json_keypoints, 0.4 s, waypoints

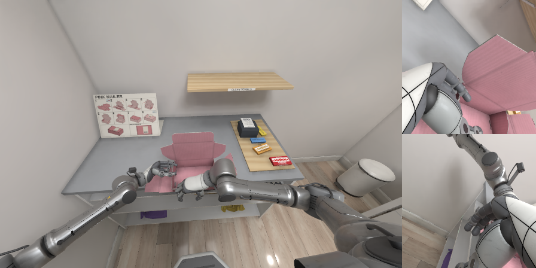R 392 12 54, -4 18 -98, 14 98 17, 56, tips 13 15 134, 25 87 135, 6 87 135, -11 88 131. L 537 80 84, -8 -99 -14, -95 4 30, 29, tips 13 -18 134, 17 -81 135, 7 -47 80, -11 -43 71. Base. Head -7 42. Camera 135 -10 681, 73 -9 -67, -12 -99 0
{"right": {"points": [397.4, -9.4, 172.4, 386.8, -25.6, 48.0, 397.4, 48.9, 60.8], "thumb": [12.7, 14.6, 134.0], "index": [24.9, 86.8, 135.5], "middle": [6.5, 87.5, 134.9], "ring": [-11.3, 88.5, 131.3]}, "left": {"points": [547.1, 198.7, 100.1, 513.7, 81.1, 91.3, 560.8, 79.2, 76.5], "thumb": [13.3, -18.3, 134.0], "index": [16.8, -80.8, 134.9], "middle": [6.6, -47.0, 80.4], "ring": [-11.0, -43.3, 71.3]}, "base": [0.0, 0.0, 0.000], "head": [-0.120, 0.739]}

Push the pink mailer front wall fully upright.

{"right": {"points": [408.8, -4.8, 171.3, 404.8, -26.2, 47.2, 415.6, 49.1, 57.6], "thumb": [12.6, 15.0, 134.0], "index": [24.9, 87.1, 135.4], "middle": [6.7, 88.2, 135.2], "ring": [-11.1, 87.4, 131.4]}, "left": {"points": [539.8, 199.3, 88.6, 508.3, 81.8, 73.5, 558.3, 79.5, 70.3], "thumb": [13.7, -19.4, 133.6], "index": [13.8, -83.7, 134.9], "middle": [6.5, -47.0, 79.6], "ring": [-11.0, -43.2, 70.8]}, "base": [0.1, -0.6, 0.000], "head": [-0.117, 0.740]}
